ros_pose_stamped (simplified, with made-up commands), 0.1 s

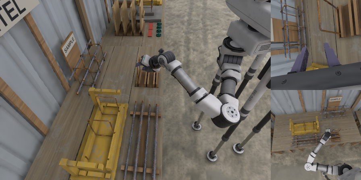R 713 -128 211, 45 -63 -63, -74 13 -66, 38. Base. Camera 857 624 873, -9 -66 -75, -98 20 -7
pose: {position: {x: 0.7134, y: -0.1281, z: 0.2108}, orientation: {x: -0.501, y: 0.752, z: -0.429, w: 0.012}}
gripper: {position: 0.0384}
base: {forward: 0.0000, left: 0.0000, turn_left: 0.000}

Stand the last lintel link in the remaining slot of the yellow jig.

pose: {position: {x: 0.6925, y: -0.1538, z: 0.2073}, orientation: {x: -0.452, y: 0.782, z: -0.430, w: -0.016}}
base: {forward: 0.0001, left: 0.0000, turn_left: 0.000}
